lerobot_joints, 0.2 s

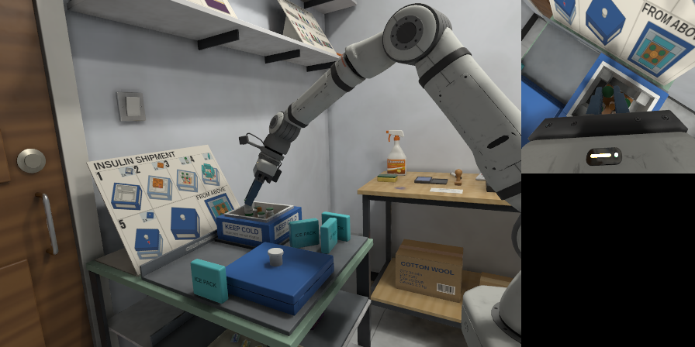R joints 26 28 93 33 44 110, 662 -200 119, 46 20 -87, 39 -92 0, 19. Torso joints 401. Camera 331 578 333, 35 -92 -17, -94 -34 -7
{"j1.pos": 26.1, "j2.pos": 27.6, "j3.pos": 93.0, "j4.pos": 33.2, "j5.pos": 44.0, "j6.pos": 109.7, "grip.pos": 18, "t1.pos": 400.8}

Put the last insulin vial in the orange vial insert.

{"j1.pos": 26.0, "j2.pos": 27.8, "j3.pos": 93.4, "j4.pos": 33.4, "j5.pos": 43.3, "j6.pos": 109.3, "grip.pos": 0, "t1.pos": 400.8}
